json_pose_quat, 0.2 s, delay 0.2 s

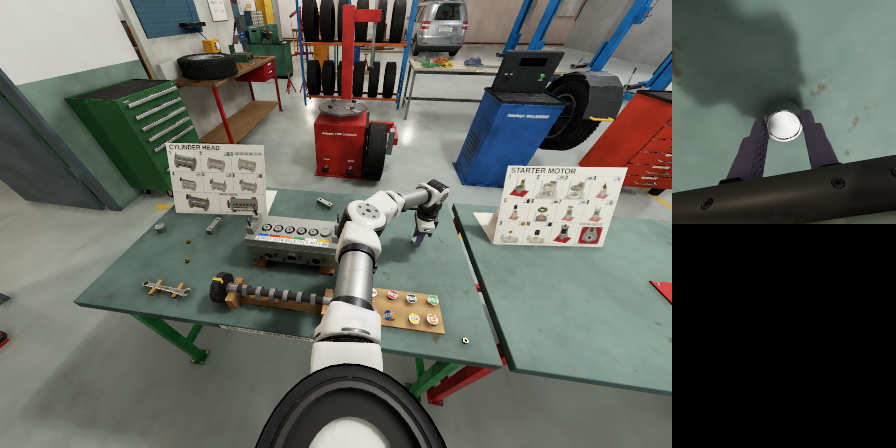R 875 -217 833, 1 0 -100, 100 0 1, 34. Base. Camera 252 12 1477, 71 10 -69, 14 -99 0
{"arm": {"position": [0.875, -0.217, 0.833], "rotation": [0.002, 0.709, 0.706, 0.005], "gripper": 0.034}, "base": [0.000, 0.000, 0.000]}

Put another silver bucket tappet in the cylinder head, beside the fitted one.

{"arm": {"position": [0.870, -0.198, 0.879], "gripper": 0.001}}
